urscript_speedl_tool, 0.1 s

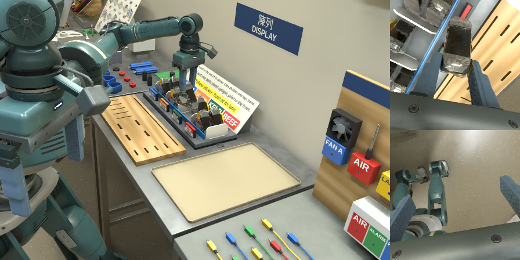R -166 312 399, 0 100 0, -27 0 -96, 110. L 9 527 1209, 0 100 -1, -67 -1 -74, 35. Base. Camera 725, 3 50 86, 100 -7 0

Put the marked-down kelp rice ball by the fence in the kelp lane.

speedl(in_tool([0.000, 0.000, 0.000, 0.00, 0.00, 0.00]), a=5) # right
rq_move(0) # right
speedl(in_tool([-0.151, -0.150, 0.048, 0.00, -0.03, 0.75]), a=5) # left
rq_move(180) # left
set_base([0.000, 0.000, 0.00])
